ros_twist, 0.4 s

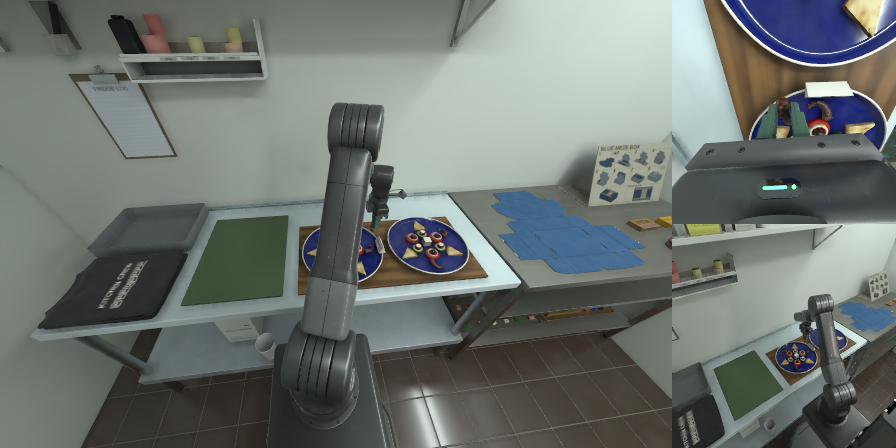R 581 -256 94, 0 1 -100, -100 -4 0, 18. Base. Head -7 42. Camera -85 -11 718, 74 -9 -67, -12 -99 0

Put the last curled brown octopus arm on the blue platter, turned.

twist: {linear: {x: -0.005, y: -0.203, z: -0.021}, angular: {x: 0.01, y: -0.01, z: -0.70}}
gripper: {position: 0.017}
cmd_vel: {linear: {x: 0.000, y: 0.000}, angular: {z: 0.000}}
head: {pan: 0.00, tilt: 0.00}
